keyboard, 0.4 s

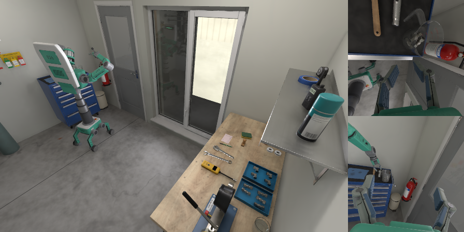R -1185 610 2448, -60 7 80, 80 -6 60, 116. L -1722 878 2720, 10 92 38, 23 -39 89, 36. Base. Camera 2036, 0 58 81, 100 0 0

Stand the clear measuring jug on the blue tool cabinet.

R> d1 L> d4 r6 s19
